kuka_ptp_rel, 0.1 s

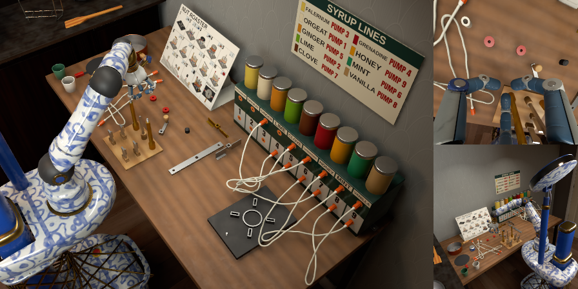R joints 10 39 60 96 132 -62 -13, 507 247 124, 19 -1 -98, -20 -98 -2, 21, tips 0 -18 133, 15 9 133, -16 9 132. Torso joints 513. Base. Camera -15 -992 1324, 38 53 -76, 81 -59 0

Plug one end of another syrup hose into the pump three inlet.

PTP_REL {A1 -0.95, A2 0.27, A3 1.18, A4 2.26, A5 -0.35, A6 0.47, A7 -1.74}
GRIP(20.4)
